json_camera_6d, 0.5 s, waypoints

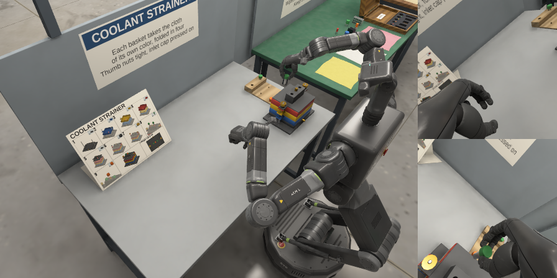R 390 -316 1509, -1 66 75, -81 -45 38, 15, tips 15 31 124, 24 60 125, 6 62 125, -10 43 56, -22 42 51. L 146 21 1348, 7 61 79, 60 60 -52, 28, tips 15 -25 124, 24 -68 125, 6 -69 125, -10 -40 66, -22 -39 59. Base. Camera 1188, 0 -66 -75
{"right": {"position": [0.390, -0.316, 1.509], "rotation": [-0.584, 0.607, -0.538, -0.811, -0.445, 0.379], "gripper": 0.015, "thumb": [0.015, 0.031, 0.124], "index": [0.024, 0.060, 0.125], "middle": [0.006, 0.062, 0.125], "ring": [-0.010, 0.043, 0.056], "little": [-0.022, 0.042, 0.051]}, "left": {"position": [0.146, 0.021, 1.348], "rotation": [0.794, -0.512, 0.329, 0.604, 0.600, -0.524], "gripper": 0.028, "thumb": [0.015, -0.025, 0.124], "index": [0.024, -0.068, 0.125], "middle": [0.006, -0.069, 0.125], "ring": [-0.010, -0.040, 0.066], "little": [-0.022, -0.039, 0.059]}, "base": [0.000, 0.000, 0.000]}

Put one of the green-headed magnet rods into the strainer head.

{"right": {"position": [0.425, -0.275, 1.497], "rotation": [-0.576, 0.616, -0.538, -0.817, -0.434, 0.378], "gripper": 0.000, "thumb": [0.017, 0.054, 0.116], "index": [0.022, 0.049, 0.121], "middle": [0.005, 0.050, 0.120], "ring": [-0.010, 0.043, 0.056], "little": [-0.021, 0.041, 0.052]}, "left": {"position": [0.146, 0.021, 1.349], "rotation": [0.794, -0.512, 0.329, 0.604, 0.600, -0.524], "gripper": 0.029, "thumb": [0.015, -0.026, 0.124], "index": [0.024, -0.068, 0.125], "middle": [0.006, -0.068, 0.125], "ring": [-0.010, -0.040, 0.066], "little": [-0.021, -0.039, 0.059]}, "base": [0.000, 0.000, 0.000]}
